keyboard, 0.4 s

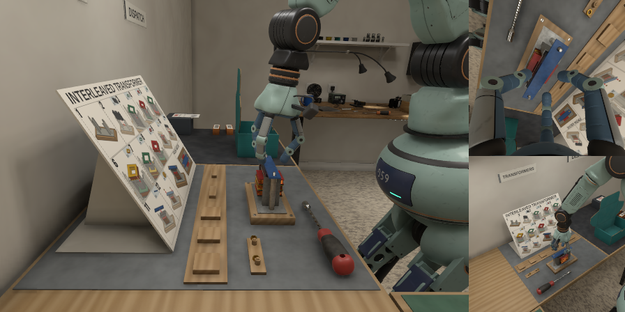R 79 189 593, -13 99 0, -99 -13 -4, 46, tips 0 -36 146, 25 14 147, -25 14 146. Base. Camera 311, 1 31 95, 100 -3 0

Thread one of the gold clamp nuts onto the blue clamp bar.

> a8 r4 s35 i1 q12 l1 x8 thumb 0 10 -12 index -7 -4 -11 middle 7 -4 -11
